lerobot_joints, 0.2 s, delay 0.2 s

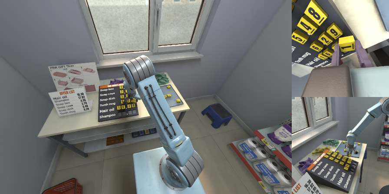R joints -27 42 -12 102 3 32 28, 588 164 108, 18 0 -98, -45 -89 -8, 32. Torso joints 523. Camera 18 168 731, 67 -14 -73, -21 -98 0
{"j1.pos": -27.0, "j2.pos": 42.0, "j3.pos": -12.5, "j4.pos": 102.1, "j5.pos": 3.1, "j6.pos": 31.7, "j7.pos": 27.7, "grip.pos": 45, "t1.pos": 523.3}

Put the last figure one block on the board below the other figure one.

{"j1.pos": -36.7, "j2.pos": 41.2, "j3.pos": -18.7, "j4.pos": 104.8, "j5.pos": 10.5, "j6.pos": 30.0, "j7.pos": 45.4, "grip.pos": 2, "t1.pos": 523.3}
